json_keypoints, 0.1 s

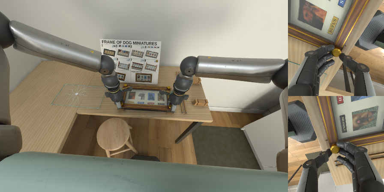R 479 -146 56, 2 0 -100, 99 -13 2, 16, tips 0 -19 145, 23 11 145, 0 15 146, -23 8 145. L 475 187 57, 3 1 -100, -94 -34 -3, 15, tips 0 17 144, 23 -13 147, 0 -15 146, -23 -10 146. Base. Head 4 54. Camera 128 6 645, 58 4 -82, 7 -100 0
{"right": {"points": [476.3, -146.4, 175.8, 461.3, -143.5, 55.4, 497.2, -148.2, 56.3], "thumb": [0.0, -19.0, 145.4], "index": [23.0, 10.5, 145.0], "middle": [0.0, 14.9, 146.4], "ring": [-23.0, 7.9, 144.5]}, "left": {"points": [471.3, 185.4, 176.4, 458.5, 180.8, 56.0, 491.1, 192.5, 57.0], "thumb": [0.0, 17.5, 144.1], "index": [23.0, -12.8, 146.8], "middle": [0.0, -14.9, 146.5], "ring": [-23.0, -9.9, 145.8]}, "base": [0.0, 0.0, 0.000], "head": [0.070, 0.951]}

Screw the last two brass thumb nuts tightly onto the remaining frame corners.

{"right": {"points": [477.4, -147.2, 176.1, 458.3, -143.0, 55.7, 501.9, -148.1, 56.6], "thumb": [0.0, -22.5, 143.4], "index": [23.0, 24.2, 146.0], "middle": [0.0, 21.5, 145.4], "ring": [-23.0, 20.5, 146.0]}, "left": {"points": [470.2, 184.4, 176.8, 456.5, 179.2, 56.3, 490.6, 192.0, 57.4], "thumb": [0.0, 18.6, 144.1], "index": [23.0, -13.9, 146.8], "middle": [0.0, -15.9, 146.5], "ring": [-23.0, -11.4, 145.9]}, "head": [0.068, 0.950]}
